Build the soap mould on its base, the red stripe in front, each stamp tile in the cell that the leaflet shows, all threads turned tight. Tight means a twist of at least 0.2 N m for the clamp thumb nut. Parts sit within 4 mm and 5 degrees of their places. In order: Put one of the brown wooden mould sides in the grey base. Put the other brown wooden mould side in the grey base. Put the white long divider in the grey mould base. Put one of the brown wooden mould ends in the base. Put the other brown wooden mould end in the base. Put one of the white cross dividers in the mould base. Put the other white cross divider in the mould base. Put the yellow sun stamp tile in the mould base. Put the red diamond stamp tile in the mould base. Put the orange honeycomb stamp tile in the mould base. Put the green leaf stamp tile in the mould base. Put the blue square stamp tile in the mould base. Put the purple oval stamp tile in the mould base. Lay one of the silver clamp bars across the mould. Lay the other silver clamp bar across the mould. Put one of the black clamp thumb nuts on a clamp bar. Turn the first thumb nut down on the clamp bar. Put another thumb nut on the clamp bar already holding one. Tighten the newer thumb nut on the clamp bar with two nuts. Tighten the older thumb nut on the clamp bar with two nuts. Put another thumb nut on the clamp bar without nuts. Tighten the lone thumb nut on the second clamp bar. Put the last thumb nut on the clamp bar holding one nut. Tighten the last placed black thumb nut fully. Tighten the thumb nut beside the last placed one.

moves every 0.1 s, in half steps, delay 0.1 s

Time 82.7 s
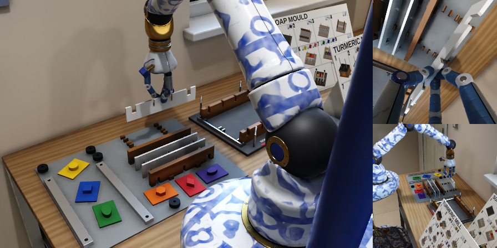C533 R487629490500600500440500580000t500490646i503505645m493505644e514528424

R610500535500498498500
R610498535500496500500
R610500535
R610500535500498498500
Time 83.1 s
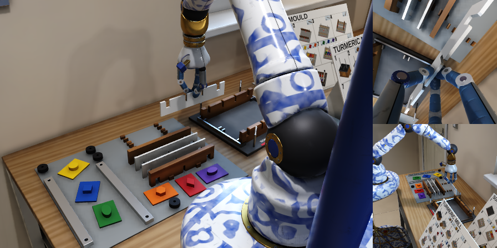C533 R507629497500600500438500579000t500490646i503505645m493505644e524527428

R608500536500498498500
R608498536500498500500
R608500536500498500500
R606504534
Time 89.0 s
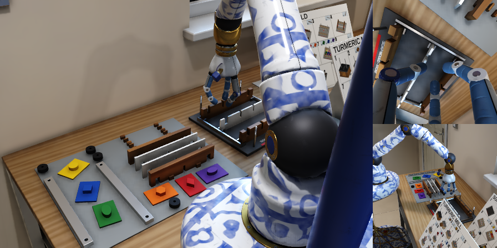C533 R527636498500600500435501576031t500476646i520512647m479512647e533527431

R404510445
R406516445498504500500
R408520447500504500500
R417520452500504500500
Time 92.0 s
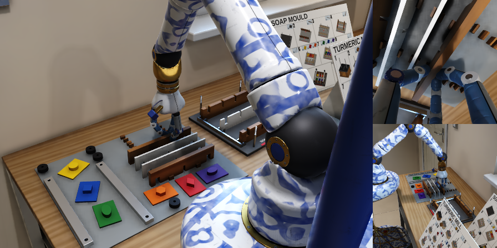C533 R490652476501600500440500580006t500484645i506506642m494506642e512530425

Rt500527483
hold
hold
R500484500
R500466500
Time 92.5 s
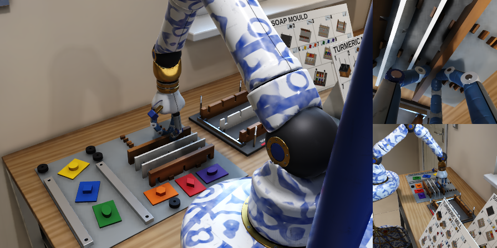C533 R490652476501600500440500580005t500485645i505507641m495506642e512530425

R500444500
R502426500498502500500
R506416503498504500500
R517418508500508500500
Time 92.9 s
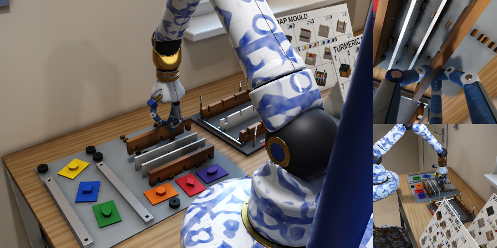C533 R490644476501600500440500580005t500485645i505507642m495507642e514524421

R538442520500520500500
R561468532500532500500
R574488539498538500500
R576496539498538500500
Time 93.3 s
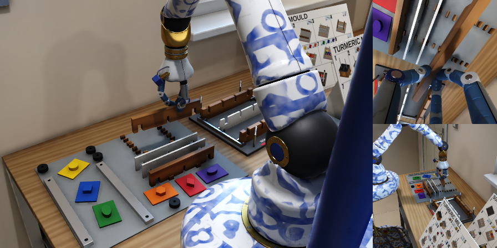C533 R498629480500600500452500588005t500485645i505507642m495507642e519519417

R574500539500538500500
R574500539502538498500
R576500539500538498500
R576500539500538500500
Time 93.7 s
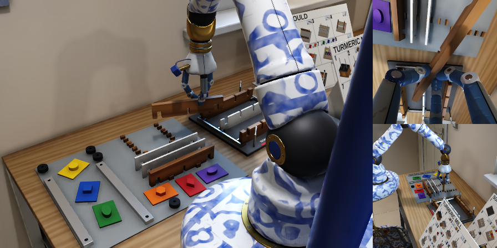C533 R513629488500600500478500598005t500485645i505507642m495507642e524521421

R576500539502538500500
R574498537502538500500
R574498539500538500500
R576500539500536500500
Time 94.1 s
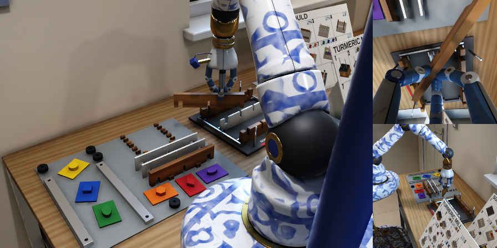C533 R529629496500600500506500600005t500485645i505507642m495507642e529524427

R576500539500536498500
R576500539502538498500
R574500539502538500500
R574500537502538500500
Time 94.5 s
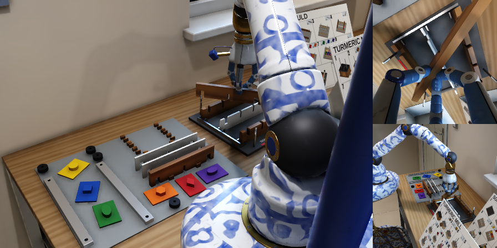C533 R545629504501600499533501594005t500485645i505507642m495507642e534529433

R574500537502538500500
R576500539502538500500
R576498539500538500500
R572502537500536500500
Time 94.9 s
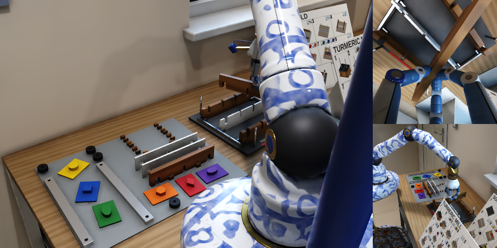C533 R561629512500600499558500582005t500485645i505507642m495507642e541537439

R561516532502530500500
R549530525502524500500
R529534513502514498500
R511532505502506498500
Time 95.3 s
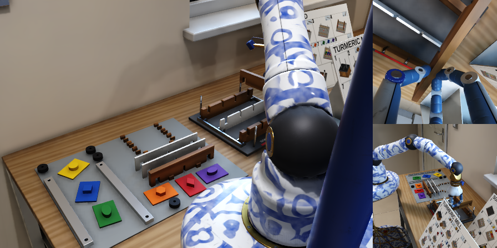C533 R574632519500600499575501566005t500485645i505507642m495507642e549547445

R502520502502502500500
hold
R500500500
hold
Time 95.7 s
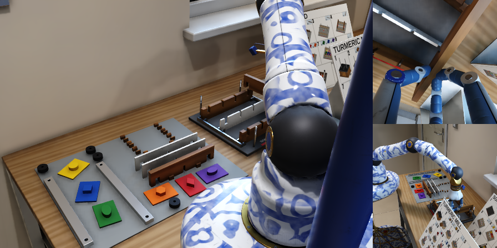C533 R576637520500600500577500564005t500485645i505507642m495507642e549550446

hold
R500502500500498502500
R500506500
R500508500500498504500
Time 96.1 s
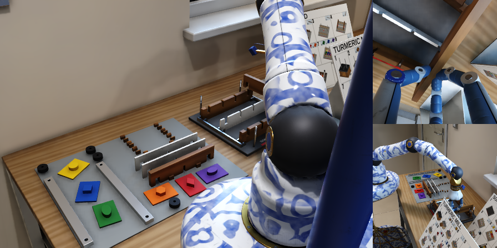C533 R575637520500600500576500565005t500485645i505507642m495507642e549550446

R500506498
R500508498500500504500
R500510500
R500512500
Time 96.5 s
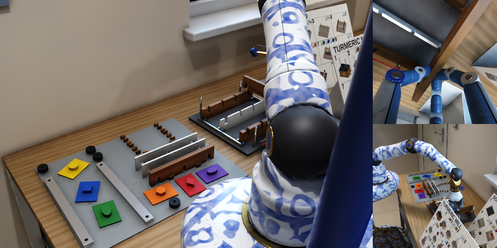C533 R576638519498600500576501565005t500485645i505507642m495507642e551551447

R500510500
R500510500
R500510500
R500510500
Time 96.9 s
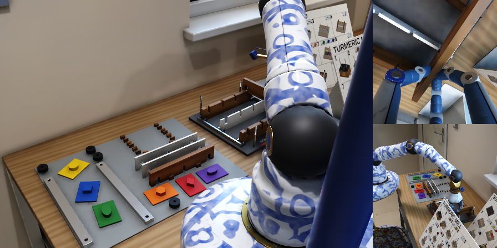C533 R575641519497600500576502565005t500485645i505507642m495507642e551552447

R500510500
R500510500
R500510500
R500512498
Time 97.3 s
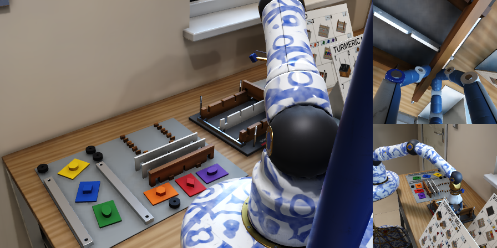C533 R576643520497600500576502565005t500485645i505507642m495507642e551553448

R500512498
R500510500
R500510500
R500510500
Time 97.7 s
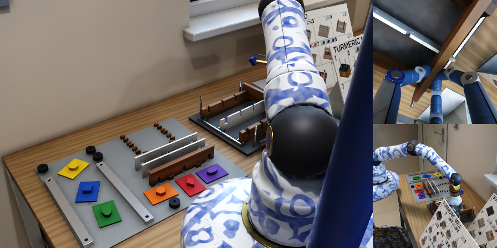C533 R575646519497600500576502565005t500485645i505507642m495507642e551554448

R500510500
R500510500
R500512500
R500512500
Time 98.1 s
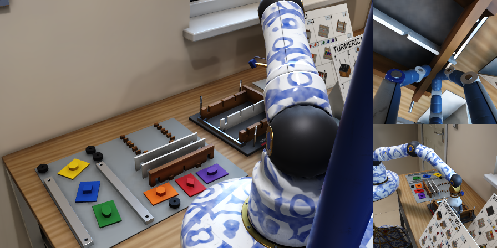C533 R575648519497600500576502565005t500485645i505507642m495507642e551555448

R500510500
R500510500
R500510500
hold
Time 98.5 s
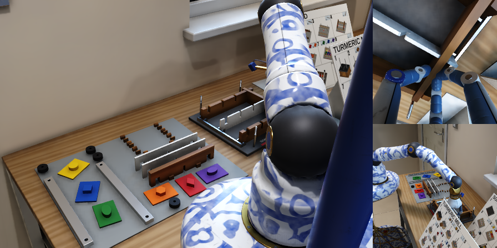C533 R575651519497600500576502565005t500485645i505507641m495507642e551557449

R500500500
hold
hold
hold
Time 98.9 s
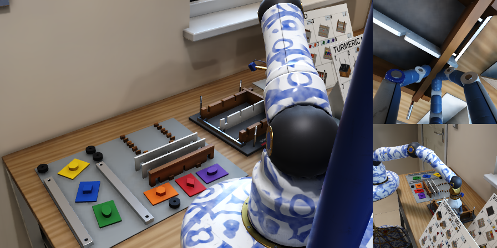C533 R575651519497600500576502565005t500485645i505507641m495507642e551557449

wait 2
Rt500521488i482486485m519486485
Rt500507497i493495496m507495496
Rt500499500i501500500m499500500
Rt500499500i501501500m499501500
Rt500499500i501501500m499501500
Rt500498500i501501500m499501500
Ri502501500m498501500
Rt500498499
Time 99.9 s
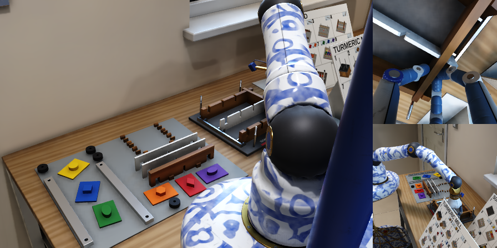C533 R576651519497600500576502565012t500481646i508509642m492509643e551557449

Rt500499500i503501501m497501501
Ri505501502m495501502
R500496500i505501502m495501502
R500484500i504501501
R500468498500498500500t500498500i504501501m496501501
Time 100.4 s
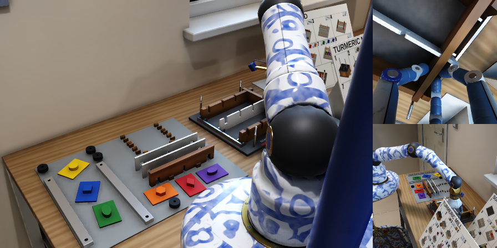C533 R575651519497600500576502565017t500480646i511510644m488510644e551557449

R495446494500496500500t500497500i505501501m495502501
R484434485500490500500t500497501i505501502m495502502
R460444464500476500500i505501502m496501502
R438466442500462498500
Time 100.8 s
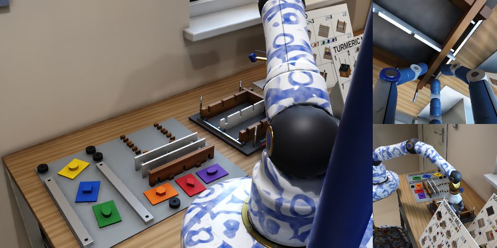C533 R574641518497600500574502568026t500477646i517511645m483511645e550549446

R424484427500454498500m498500500
R420494424500450498500
R418498422500450500500
R418498422498450500500
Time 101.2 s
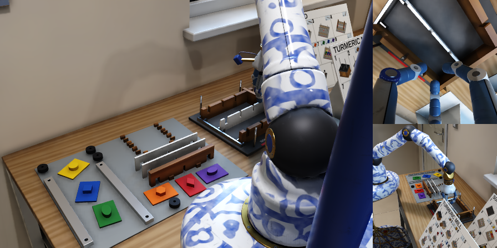C533 R560636504498600501549500587030t500476647i520511646m480512646e541532436

R418500422498448498500
R418500422498448498500
R416500422498450500500
R418502424498450500500
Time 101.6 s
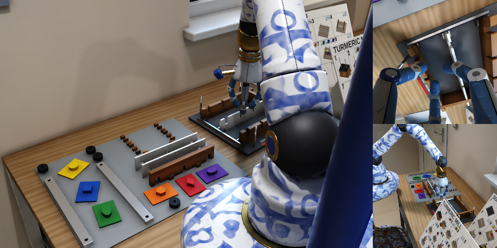C533 R542636488499600501514499599031t500476647i520511647m480512646e535521426

R420506424498450498500
R418510424498450498500
R418514424498450500500
R422518425498452500500
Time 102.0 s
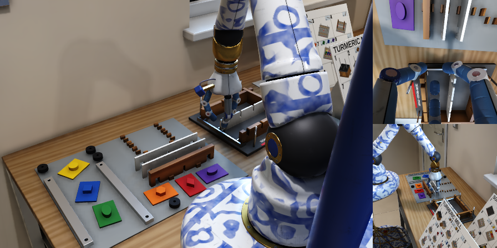C533 R525637472500600500478500597031t500476647i520511647m479512646e530515417

R429522433500456500500
R438522440500462500500
R453516456498472500500
R469510469498480500500
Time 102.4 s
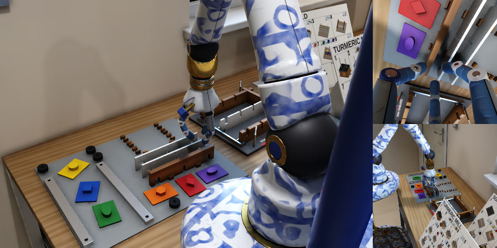C533 R510642458500600500448500585031t500476647i520511647m479512646e525513412

R484506483
hold
hold
R500500502
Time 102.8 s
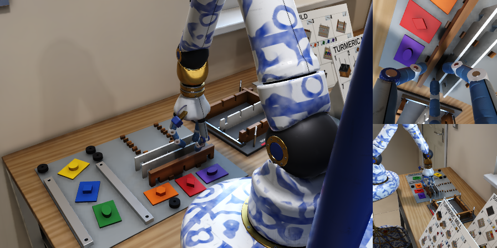C533 R506643453501600500440500580031t500476647i520511647m479512646e523513411

hold
hold
R500510500
R500522500
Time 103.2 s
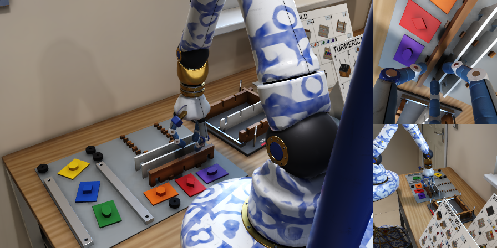C533 R506644453500600500440500580031t500476647i520511647m479512646e523514411

R500528500
R500526500
R500526500
R500524500
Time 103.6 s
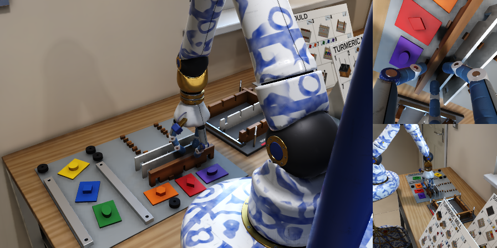C533 R506649453500600499440501580031t500476647i520511647m479512646e521516415

R500518498
R502508498
hold
hold
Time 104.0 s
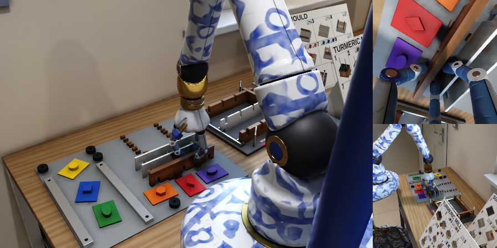C533 R506652453500600500440501580031t500476647i520511647m479512646e520519417

hold
Rt500506500i495497500m504498500
Rt500511500i491495500m509495500
Rt500504498i495497498m505497498
Rt500513494i483490491m517490492
Rt500523486i473484480m526484481
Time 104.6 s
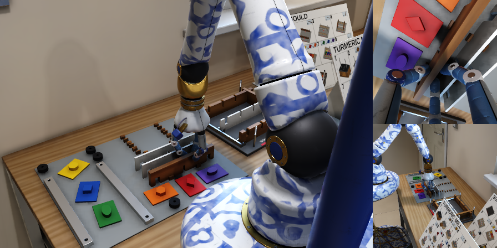C533 R506652453500600500440501580018t500483647i514509647m485509646e520518417

Rt500529482i471482475m529482476
Rt500529481i479483481m521483481
Rt500528482i476482478m524483478
hold
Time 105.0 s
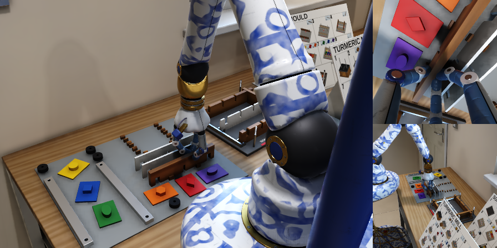C533 R506652453500600500440501580005t500485645i505507642m494507642e520518417

Rt500527483
hold
R500492500
R500478500
R500456500
R500434500
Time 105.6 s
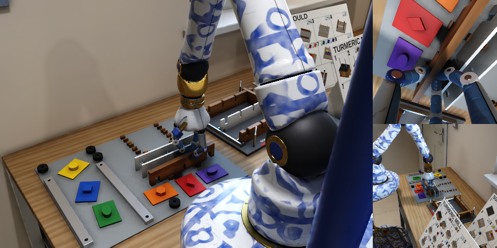C533 R506650453500600500440501580005t500485645i504507642m494507642e521517416

R502420502
R505414506500504500500
R511428513500514500500
R520456522498528500500
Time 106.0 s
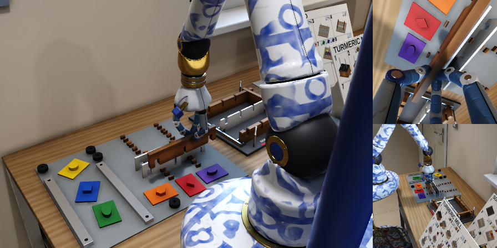C533 R506635454500600500441500581005t500485645i504507642m494507642e526509406

R527482529498536498500
R527494533500538498500
R529500533500538500500
R529500533500538500500
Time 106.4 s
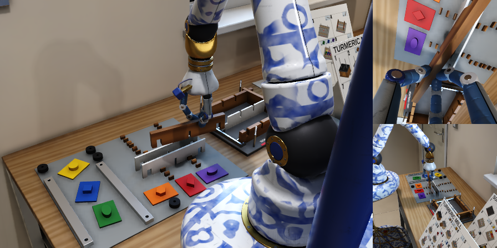C533 R511629458500600499458501591005t500485645i504507642m494507642e528508405

R529500533500538500500
R529500531502538500500
R529500531502536500500
R529500531500536500500
